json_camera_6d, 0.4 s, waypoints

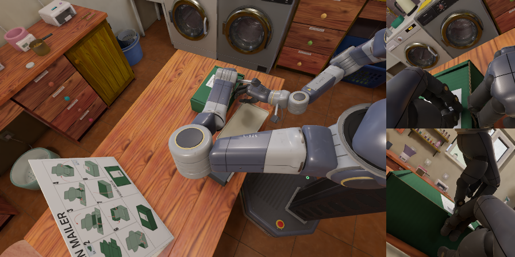R 211 -138 834, -46 9 88, -70 -64 -30, 14, tips 16 32 124, 24 61 126, 6 62 125, -10 40 66, -21 39 59. L 163 -185 819, 12 36 93, -17 93 -33, 0, tips 15 -45 122, 24 -52 125, 4 -49 124, -10 -42 60, -21 -40 55. Base. Camera 1550, -10 -49 -87
{"right": {"position": [0.211, -0.138, 0.834], "rotation": [-0.538, 0.760, -0.366, -0.703, -0.643, -0.302], "gripper": 0.014, "thumb": [0.016, 0.032, 0.124], "index": [0.024, 0.061, 0.126], "middle": [0.006, 0.062, 0.125], "ring": [-0.010, 0.040, 0.066], "little": [-0.021, 0.039, 0.059]}, "left": {"position": [0.163, -0.185, 0.819], "rotation": [0.977, 0.120, -0.176, -0.174, 0.926, -0.335], "gripper": 0.000, "thumb": [0.015, -0.045, 0.122], "index": [0.024, -0.052, 0.125], "middle": [0.004, -0.049, 0.124], "ring": [-0.010, -0.042, 0.060], "little": [-0.021, -0.040, 0.055]}, "base": [0.000, 0.000, 0.000]}

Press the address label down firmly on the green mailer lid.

{"right": {"position": [0.210, -0.139, 0.834], "rotation": [-0.538, 0.760, -0.366, -0.704, -0.643, -0.301], "gripper": 0.015, "thumb": [0.015, 0.032, 0.124], "index": [0.024, 0.061, 0.126], "middle": [0.006, 0.064, 0.126], "ring": [-0.010, 0.040, 0.066], "little": [-0.021, 0.039, 0.060]}, "left": {"position": [0.170, -0.180, 0.818], "rotation": [0.977, 0.117, -0.181, -0.174, 0.924, -0.341], "gripper": 0.000, "thumb": [0.015, -0.044, 0.122], "index": [0.024, -0.051, 0.125], "middle": [0.004, -0.050, 0.126], "ring": [-0.010, -0.041, 0.060], "little": [-0.021, -0.040, 0.055]}, "base": [0.000, 0.000, 0.000]}
